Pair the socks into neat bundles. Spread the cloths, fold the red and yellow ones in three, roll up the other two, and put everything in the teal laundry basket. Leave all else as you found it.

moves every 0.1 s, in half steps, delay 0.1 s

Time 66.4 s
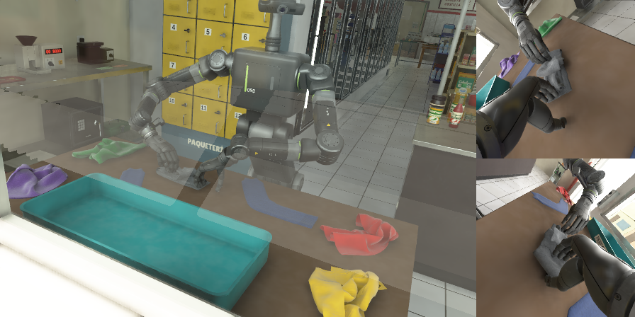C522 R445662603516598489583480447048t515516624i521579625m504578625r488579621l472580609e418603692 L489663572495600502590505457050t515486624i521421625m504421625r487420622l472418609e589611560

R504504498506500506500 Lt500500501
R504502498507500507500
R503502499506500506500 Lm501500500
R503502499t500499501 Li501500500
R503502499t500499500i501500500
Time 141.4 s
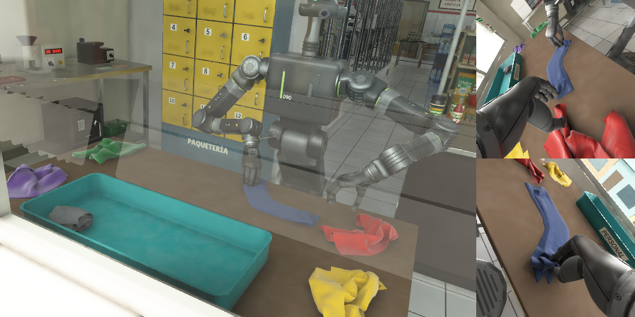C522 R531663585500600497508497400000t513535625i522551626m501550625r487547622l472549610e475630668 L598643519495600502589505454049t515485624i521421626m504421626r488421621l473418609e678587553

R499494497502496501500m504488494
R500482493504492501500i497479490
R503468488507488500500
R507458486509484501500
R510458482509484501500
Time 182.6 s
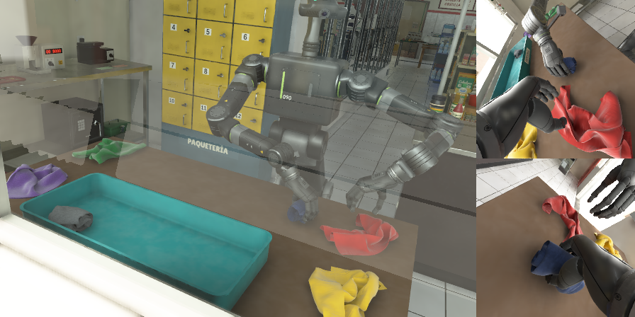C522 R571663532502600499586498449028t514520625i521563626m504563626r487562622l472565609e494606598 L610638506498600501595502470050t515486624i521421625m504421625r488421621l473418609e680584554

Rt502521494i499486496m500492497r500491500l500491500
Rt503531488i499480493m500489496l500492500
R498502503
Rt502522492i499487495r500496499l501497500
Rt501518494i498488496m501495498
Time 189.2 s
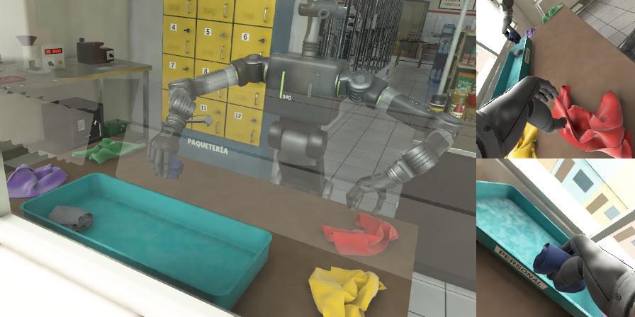C522 R453627518493598481469480407013t513525626i522554627m503553626r487549622l473549609e453589628 L610638506498600501595502470050t515486624i521421625m504421625r488421621l473418609e680584554

R434496487494522501500
R451498491496516499500
R463496494497512501500
R481496499
hold
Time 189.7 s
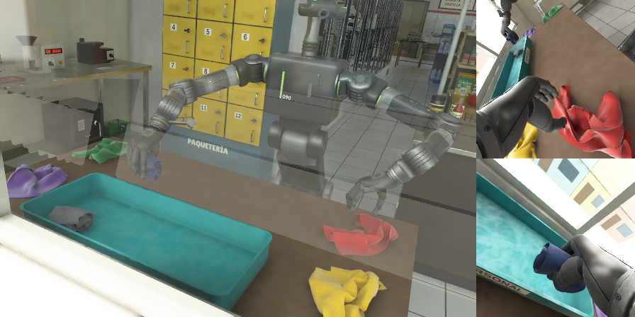C522 R439627515489597480455477414013t513526626i522554627m503553626r487549622l473549609e455588625 L610638506498600501595502470050t515486624i521421625m504421625r488421621l473418609e680584554

hold
hold
hold
hold
hold
hold
hold
hold
R499498502
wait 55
B506500500
B519500500
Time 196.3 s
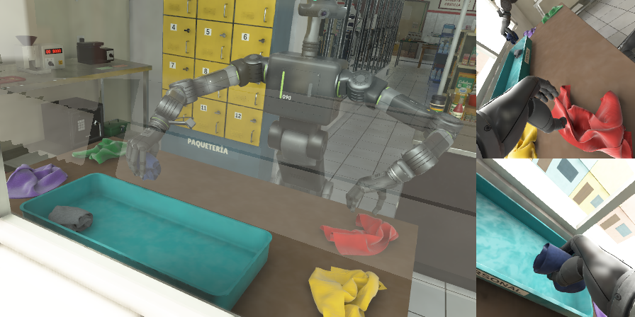C522 R439627515489597480455477414013t513526626i522554627m503553626r487549622l473549609e455588625 L610638506498600501595502470050t515486624i521421625m504421625r488421621l473418609e680584554

B533500500
B543500500
B548500499
B546500499
B537500500
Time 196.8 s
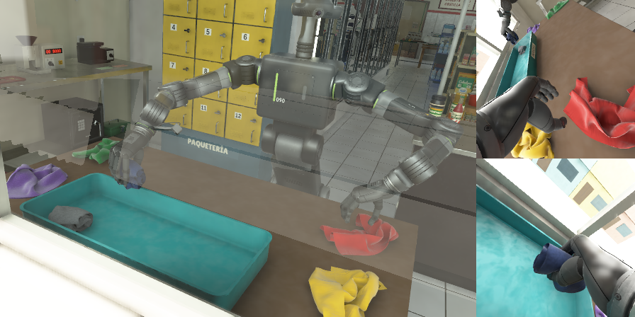C522 R431627499489597480455477414013t513526626i522554627m503553626r487549622l473549609e447589609 L602638490498600502595502470050t515486624i521421625m504421625r488421621l473418609e672585539

B523500500
hold
hold
hold
hold
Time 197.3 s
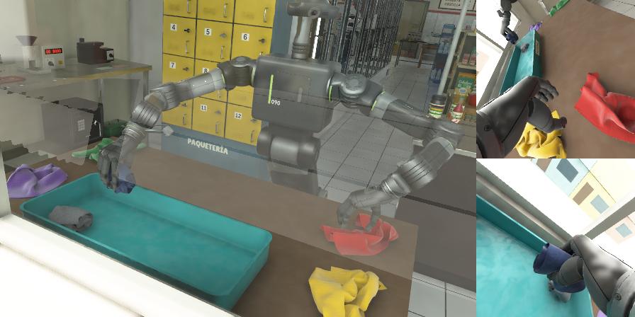C522 R426626491489597479455477414013t513526626i522554627m503553626r487549622l473549609e441588601 L597638482498600501595502470050t515486624i521421625m504421625r488421621l473418609e668584530

hold
hold
hold
hold
hold
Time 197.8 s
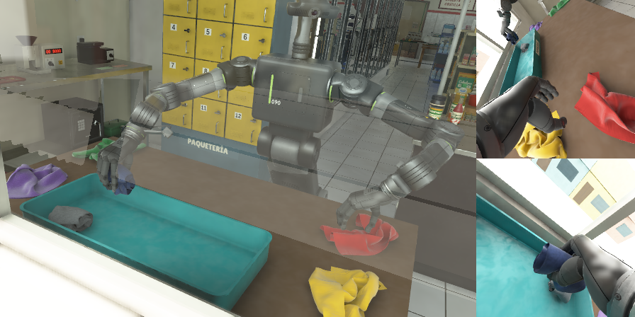C522 R426627490489597480455477414013t513526626i522554627m503553626r487549622l473549609e442588600 L596638481498600502595502470050t515486624i521421625m504421625r488421621l473418609e667584529

hold
hold
hold
hold
hold
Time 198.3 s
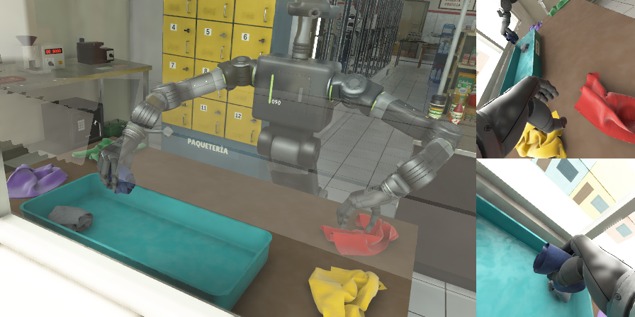C522 R426627490489597480455477414013t513526626i522554627m503553626r487549622l473549609e442588600 L596638481498600501595502470050t515486624i521421625m504421625r488421621l473418609e667584529

R495504497
R488516489
R482528483
R477538480
R480542479
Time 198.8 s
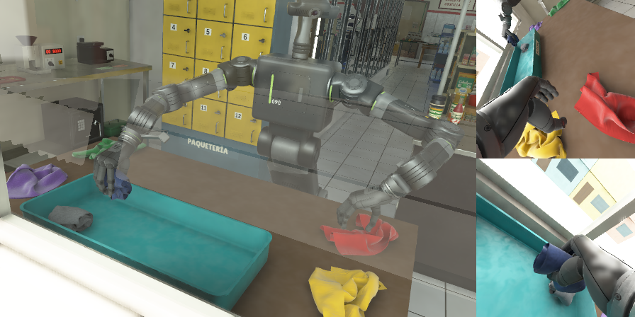C522 R423631487489597480455477414013t513526626i522554627m503553626r487549622l473549609e444589598 L597638481498600501595502470050t515486624i521421625m504421625r488421621l473418609e667584529

R482544480
R487544484500502500500
R489544488501502498500
R492546490
R492546490503500499500
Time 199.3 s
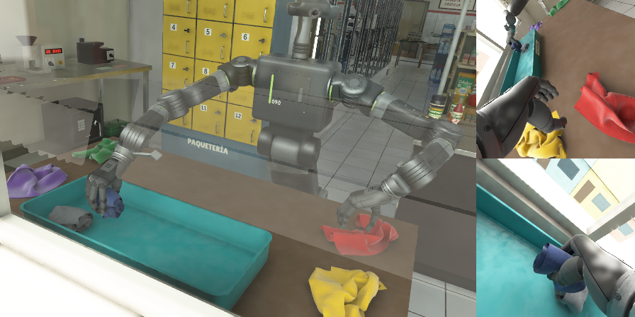C522 R419644482490598481454478414013t513526626i522554627m503553626r487549622l473549609e450593590 L597638481498600501595502470050t515486624i521421625m504421625r488421621l473418609e667584529

R494546494503500499500
R496538495
R497530501501500498500
R499520502
hold
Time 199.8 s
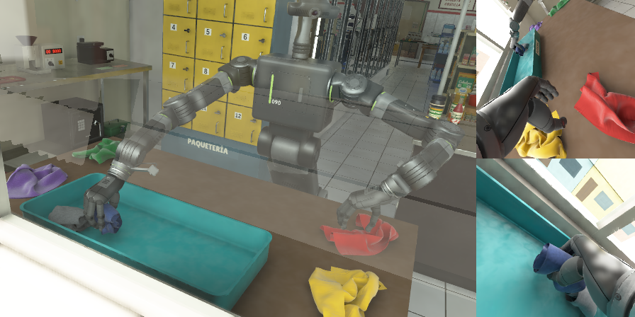C522 R419654481491598483455481413013t513526626i522554627m503553626r487549622l473549609e457595583 L597638481498600501595502470050t515486624i521421625m504421625r488421621l473418609e667584529

hold
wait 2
R499498502
hold
R501498503
R501502503
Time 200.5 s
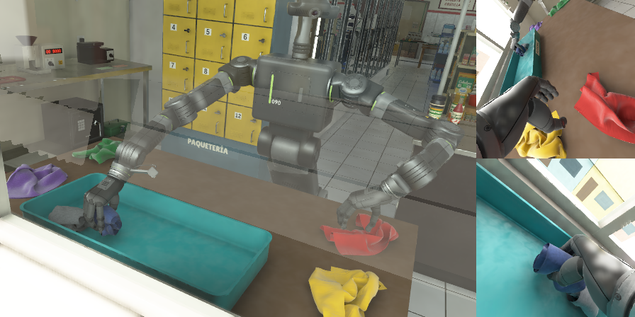C522 R418655480491598483455481413013t513526626i522554627m503553626r487549622l473549609e458595582 L597638481498600501595502470050t515486624i521421625m504421625r488421621l473418609e667584529

R498508503503502499500
R499510502
R502508501
R501510503
R498510503500500500500
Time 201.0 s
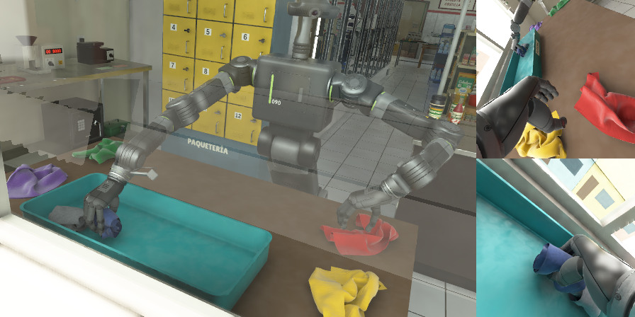C522 R418657480491598484454482413013t513525626i522554627m503553626r487549622l473549609e460595581 L597638481498600501595502470050t515486624i521421625m504421625r488421621l473418609e667584529

R498510503
R499508502503500499500
R501506503
hold
hold
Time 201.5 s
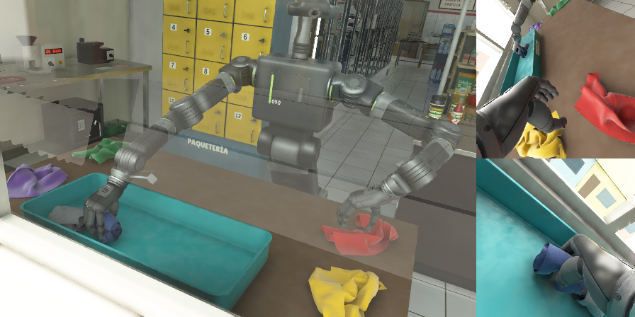C522 R419660480492599485454483413013t513525626i522554627m503553626r487549622l473549609e464595577 L597638481498600501595502470050t515486624i521421625m504421625r488421621l473418609e667584529

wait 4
Rm501499500r501499500l499500500
Rt501499500i500509501m500511502r499511502l496512503
R499496502t501482500i500527502m500531502r498531503l496532502
Rt502473499i499541499m500540499r498540500l500541498
Rt502474498i499535497r501534497l503532495
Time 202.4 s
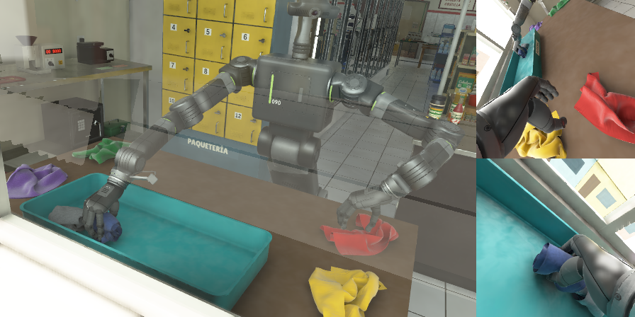C522 R418660480491599486454483413028t514520626i522562628m504566628r486562625l468563612e464595577 L597638481498600501595502470050t515486624i521421625m504421625r488421621l473418609e667584529

Ri499520497m501515497r503518497
Rt500495499i500509497m500505499r502509498l502508497
Ri500508497
hold
hold
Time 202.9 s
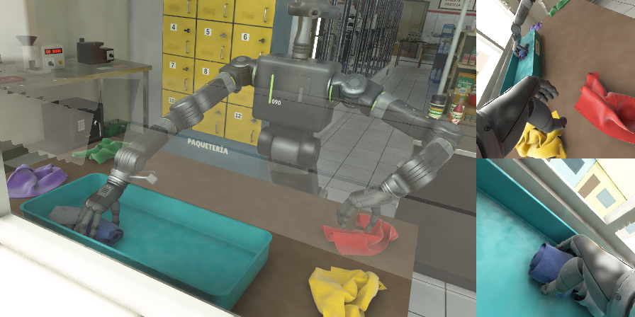C522 R418660480492599486454483413083t515496624i521592628m504596626r487597622l472597606e464595577 L597638481498600501595502470050t515486624i521421625m504421625r488421621l473418609e667584529

R499496504
hold
R499498504t500503501i501509498r500498500l501500500
Rt500509501i500506498m500499499l500499500
R501496503t500514502i500501500m500497500
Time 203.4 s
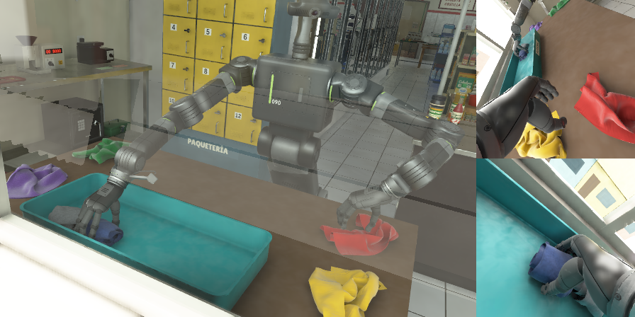C522 R418660480492599485454483413085t515497624i521596627m504596626r487597622l472596606e464595577 L597638481498600501595502470050t515486624i521421625m504421625r488421621l473418609e667584529

Rt500518501i500495501m500496500
R499496504t500512500m500496500r500498500
Rt500503499i500499500m500498500l500499501
Rt500498499i500501499m500498500r500495500l500497502
Rt500497499i500500499m500497500r500494500l500495502
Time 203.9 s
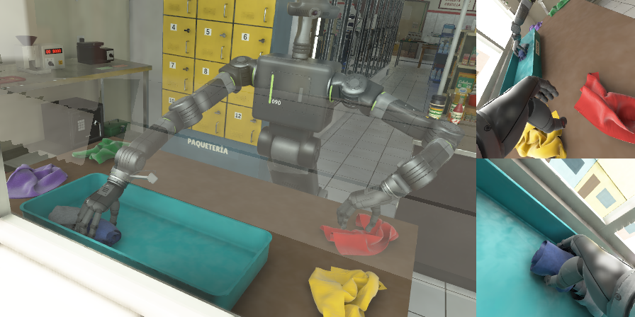C522 R418660481492599485454483413063t515515626i521594627m504592625r487595622l472596607e463595578 L597638481498600501595502470050t515486624i521421625m504421625r488421621l473418609e667584529

Rt500497500i500499499m500496500r500494500l500495502
Rt500498500r500496500l500496501
R501496503t500498500m500498500r500497500
hold
R499496504t500498500
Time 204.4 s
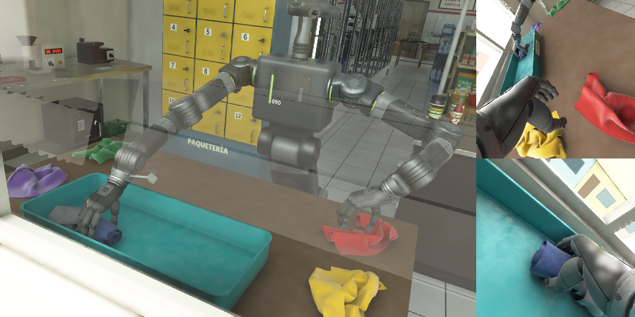C522 R418660480492599485454483413065t515510625i521593626m504588625r487587622l472588609e463595578 L597638481498600501595502470050t515486624i521421625m504421625r488421621l473418609e667584529

hold
Ri500501500
hold
Rt500499500
R502496504
hold
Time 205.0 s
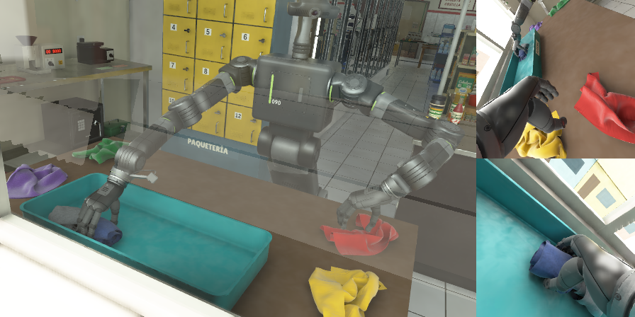C522 R418660481492599485454483413067t515508625i521594626m504587625r487586622l472589609e463595579 L597638481498600501595502470050t515486624i521421625m504421625r488421621l473418609e667584529

hold
hold
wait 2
R499488504498500499500t500499500m500501500
R501476506t500495500i500503500m500504500r500504500l500504499
R502464508t500488500i500506500m500511500r500511500l500509497
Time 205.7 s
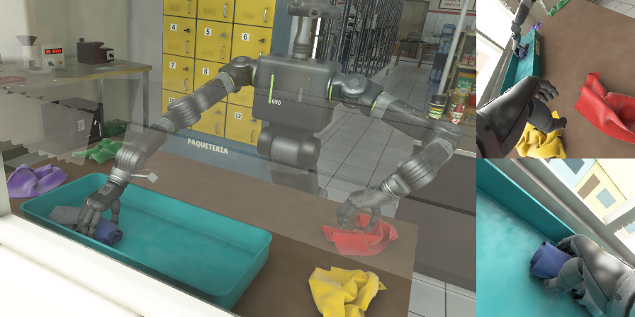C522 R419659481492599485454483413068t515508625i521594626m504588625r487586622l472589609e461595580 L597638481498600501595502470050t515486624i521421625m504421625r488421621l473418609e667584529

R505456511t500485499i500507499m500513500r500515500l500512495
R504452512498498499500m500510500e464484529
R505452511498496499500
R505452511500496500500
R508452510500496500500
